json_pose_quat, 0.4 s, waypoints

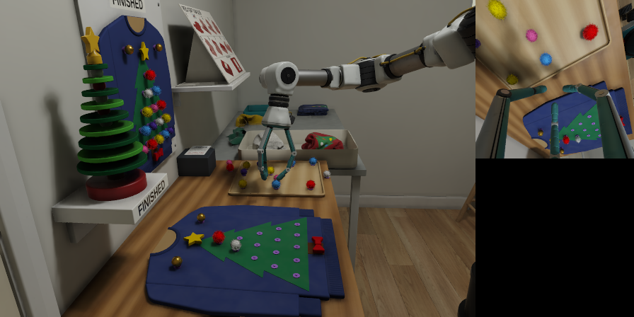R 548 -230 898, 13 23 -97, -51 85 13, 39, tips 0 -26 199, 23 13 199, -22 13 200. Base. Camera 466 717 1281, 17 -93 -32, -98 -16 -6
{"arm": {"position": [0.548, -0.230, 0.898], "rotation": [0.091, -0.256, 0.958, 0.094], "gripper": 0.039, "thumb": [0.000, -0.026, 0.199], "index": [0.023, 0.013, 0.199], "middle": [-0.022, 0.013, 0.200]}, "base": [0.000, 0.000, 0.000]}

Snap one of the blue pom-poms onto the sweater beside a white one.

{"arm": {"position": [0.536, -0.297, 0.871], "rotation": [0.090, -0.256, 0.958, 0.093], "middle": [-0.022, 0.013, 0.199]}}
